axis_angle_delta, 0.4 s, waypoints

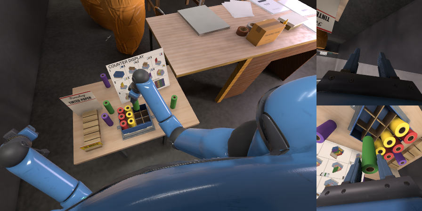R 559 -44 1087, 21 20 -96, -70 72 0, 40. L 475 458 1189, 68 41 -60, -52 86 0, 47. Base. Camera 94 -23 1755, 48 -17 -86, -34 -94 0

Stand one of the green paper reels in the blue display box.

right position: 0.0 0.7 -1.7; rotation: -0.95 0.30 -0.11 0.3; gripper: 3.0
left position: 0.0 0.1 0.0
base: 0.0 -0.1 0.0
